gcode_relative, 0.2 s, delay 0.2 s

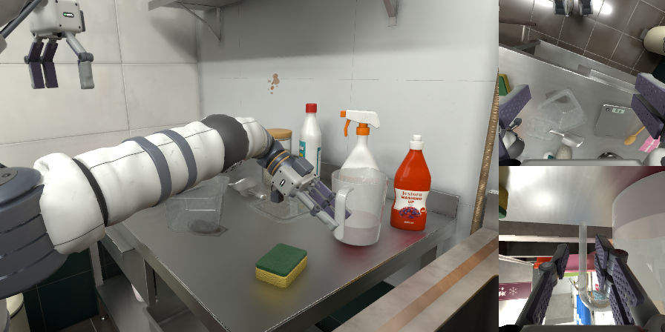R 551 -369 77, -10 -81 -57, 99 -14 4, 34. L 276 54 346, 0 0 -100, 0 100 0, 120. Camera -94 -567 373, 82 51 -27, 52 -85 -2

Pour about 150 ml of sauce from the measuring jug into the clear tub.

T1 G91 G1 X0.1 Y-0.6 Z-0.4
